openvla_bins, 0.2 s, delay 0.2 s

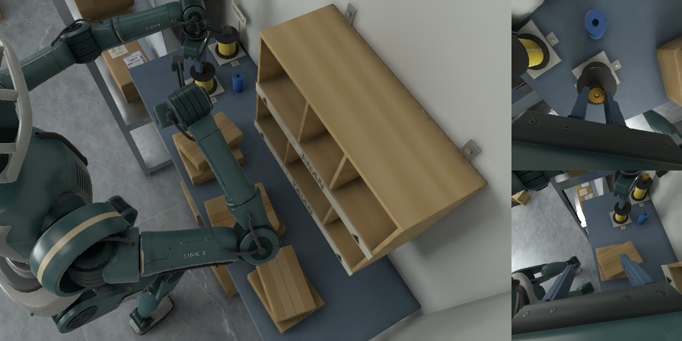R -173 -136 887, -27 -10 96, 90 -39 22, 82. L -167 -325 1203, -2 45 89, -27 86 -44, 27. Base. Camera 1053, 2 -44 -90

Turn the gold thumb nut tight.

128 128 128 128 128 128 191 128 128 128 126 165 204 0 128 128 128
